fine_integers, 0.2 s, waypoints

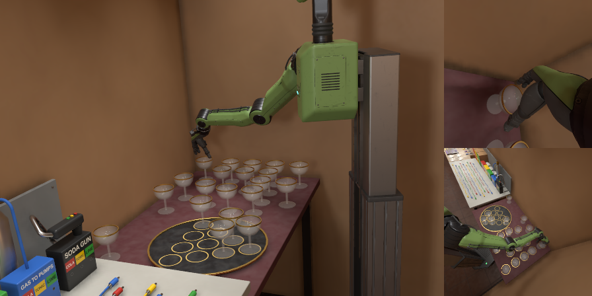R 516 -619 141, -21 -14 -97, 58 -82 -1, 94, tips 15 -7 124, 24 101 126, 6 101 125, -10 40 66. Base. Camera 318 1517 774, 5 -96 -28, -100 -3 -8
51554,-61865,14125,29017,9272,-3797,9351,1453,-741,12442,2392,10121,12575,594,10099,12538,-989,4049,6593,0,0,0

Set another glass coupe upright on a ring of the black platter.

51644,-64015,13924,28804,9526,-3835,9308,1466,-680,12481,2387,10116,12577,590,10115,12537,-987,4048,6602,0,0,4
